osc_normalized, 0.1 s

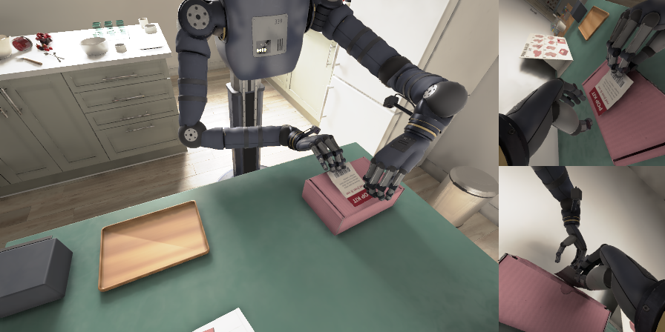R 538 25 968, 93 13 -34, 34 5 94, 0, tips 15 42 124, 21 54 125, 5 52 125, -12 50 121, -27 50 109. L 646 59 986, 21 -1 -98, -8 100 -3, 40, tips 15 -19 124, 21 -74 125, 4 -74 125, -13 -75 122, -28 -77 109. Base. Camera 877 -373 1419, -67 26 -70, 37 93 0

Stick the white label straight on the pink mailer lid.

[0.000, 0.000, 0.000, 0.000, 0.000, 0.000, 1.00, 0.000, 0.000, 0.000, 0.000, 0.000, 0.000, 0.000, 0.000, 0.000, 0.000, 0.000, 0.000, 0.000, 0.000, 0.000, -0.036, -0.054, -0.055, 0.001, 0.001, 0.014, 0.17, 0.000, 0.000, 0.000, 0.000, 0.000, 0.000, 0.000, 0.000, 0.000, 0.000, 0.000, 0.000, 0.000, 0.000, 0.000, 0.000, 0.000, 0.000]
